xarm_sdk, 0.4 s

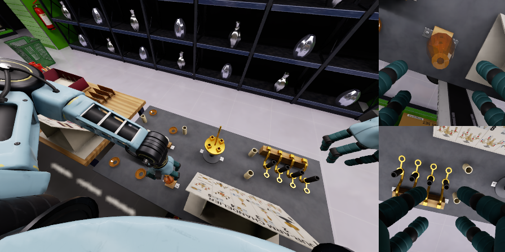R 340 -374 401, 0 0 -100, 0 100 0, 30, tips 19 -23 131, 19 23 131, -19 23 131, -19 -23 131. L 272 131 203, 0 -1 -100, 11 -99 1, 69, tips 19 42 131, 19 -42 131, -19 -42 131, -19 42 132. Base. Head 9 53. Camera 126 10 732, 60 9 -80, 15 -99 0
right.set_servo_cartesian([339.8, -374.0, 400.7, 179.9, -0.1, -180.0])
right.set_gripper_position(225)
right.move_thumb(18.6, -22.7, 131.3)
right.move_index(18.6, 23.0, 130.7)
right.move_middle(-18.6, 23.0, 130.7)
right.move_ring(-18.6, -23.1, 130.7)
left.set_servo_cartesian([271.6, 131.0, 203.3, 179.7, -0.1, 6.2])
left.set_gripper_position(523)
left.move_thumb(18.6, 42.5, 131.3)
left.move_index(18.6, -42.5, 130.8)
left.move_middle(-18.6, -42.5, 130.8)
left.move_ring(-18.6, 42.4, 131.5)
base.move(0.0, 0.0, 0.0)
head.move(8.8, 52.6)

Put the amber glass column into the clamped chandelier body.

right.set_servo_cartesian([339.9, -373.9, 400.7, 179.9, 0.0, -180.0])
right.set_gripper_position(224)
right.move_thumb(18.6, -22.8, 131.3)
right.move_index(18.6, 23.0, 130.6)
right.move_middle(-18.6, 23.0, 130.6)
right.move_ring(-18.6, -23.0, 130.6)
left.set_servo_cartesian([281.7, 134.7, 154.1, 180.2, 0.0, 6.2])
left.set_gripper_position(391)
left.move_thumb(18.6, 32.9, 130.8)
left.move_index(18.6, -34.1, 130.9)
left.move_middle(-18.6, -34.1, 130.9)
left.move_ring(-18.6, 32.6, 130.6)
base.move(0.1, -0.1, 0.0)
